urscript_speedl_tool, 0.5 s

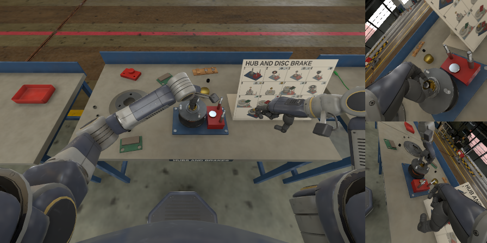R 308 447 277, 0 100 0, -71 -1 71, 28, tips 17 17 107, 16 77 107, 6 43 74, -10 41 66, -21 40 59. L 48 516 421, 0 100 0, -34 0 -94, 9, tips 15 -30 124, 16 -65 125, 7 -44 66, -10 -41 58, -21 -40 53. Base. Head 0 57. Camera 654, 0 84 54, 100 0 0

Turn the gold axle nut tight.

speedl(in_tool([0.000, 0.001, 0.000, 0.00, 0.00, 0.00]), a=5) # right
rq_move(180) # right
set_thumb([0.000, 0.000, 0.000]) # right
set_index([0.000, 0.000, 0.000]) # right
set_middle([0.000, 0.000, 0.000]) # right
set_ring([0.000, 0.000, 0.000]) # right
set_little([0.000, 0.000, 0.000]) # right
speedl(in_tool([0.000, -0.002, 0.000, 0.01, 0.01, 0.93]), a=5) # left
rq_move(255) # left
set_thumb([0.000, 0.000, 0.000]) # left
set_index([0.000, 0.000, 0.000]) # left
set_middle([0.000, -0.002, -0.003]) # left
set_ring([0.000, -0.002, -0.003]) # left
set_little([-0.001, -0.002, -0.001]) # left
set_base([0.000, 0.000, 0.000])
set_head([0.00, 0.00])
